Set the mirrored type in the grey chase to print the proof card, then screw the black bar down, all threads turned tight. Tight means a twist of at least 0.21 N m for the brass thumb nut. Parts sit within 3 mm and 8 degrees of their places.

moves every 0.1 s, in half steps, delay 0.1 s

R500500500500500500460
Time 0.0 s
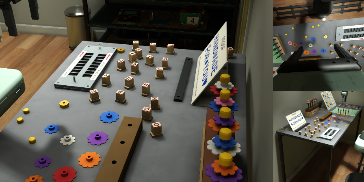C533 R421593478500600500525500597110e346545529

R506504501500498500460
R514512505500496500460
R534530511500494500460
R557552521500488500461
R575566525500484500500
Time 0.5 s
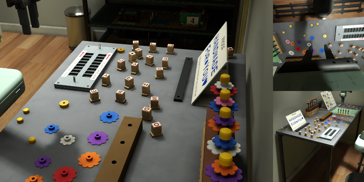C533 R428600481500600500519500598031e350545527

R581572526500484500500
R582574528500482500500
R583574529500482500500
R583572529500482497500
R583574529500482497500
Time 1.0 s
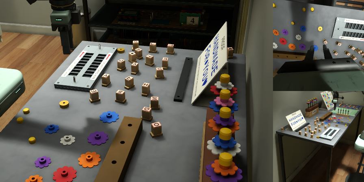C533 R451620489500600500502500600031e368549522

R579570527500484500500
R574564524500484500500
R559550520500486497500
R538534513500492497500
R521518507499496498500
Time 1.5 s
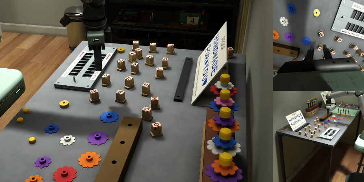C533 R468636495500600500489500599031e384555519

R508508504
hold
R500500500
hold
hold
R510506503500504500506
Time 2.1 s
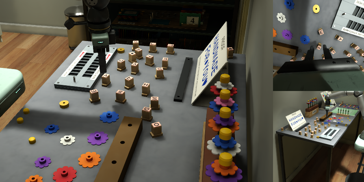C533 R470637495500600500488500599031e385556519

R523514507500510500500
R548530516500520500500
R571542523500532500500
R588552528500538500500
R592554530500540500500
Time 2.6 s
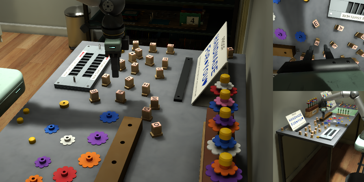C533 R485646500500600500511500599037e399564519

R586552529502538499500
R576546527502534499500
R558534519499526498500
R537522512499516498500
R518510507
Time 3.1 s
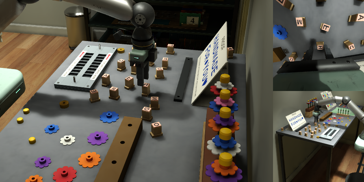C533 R502656506500600500537500593037e414578521

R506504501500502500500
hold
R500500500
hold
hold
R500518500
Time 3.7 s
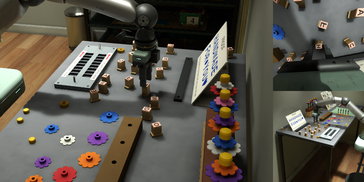C533 R504657506500600500539500592037e416580522

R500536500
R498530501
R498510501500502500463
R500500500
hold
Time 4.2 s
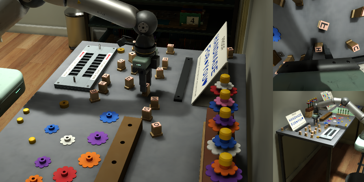C533 R503662507500600500540500592023e417581522

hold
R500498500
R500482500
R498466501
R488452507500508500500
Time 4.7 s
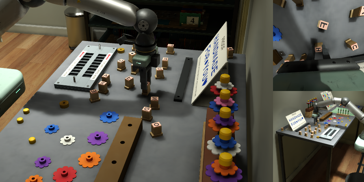C533 R503660507500600500540500592023e417581522

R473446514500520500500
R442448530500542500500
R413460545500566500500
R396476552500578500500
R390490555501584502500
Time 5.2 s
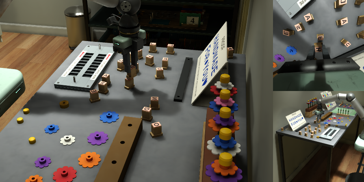C533 R485647516501600500577500563023e399563530

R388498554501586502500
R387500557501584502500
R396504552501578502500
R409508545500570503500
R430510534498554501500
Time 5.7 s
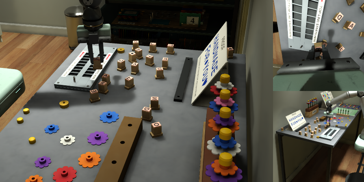C533 R456648530500600500600500493023e375550537

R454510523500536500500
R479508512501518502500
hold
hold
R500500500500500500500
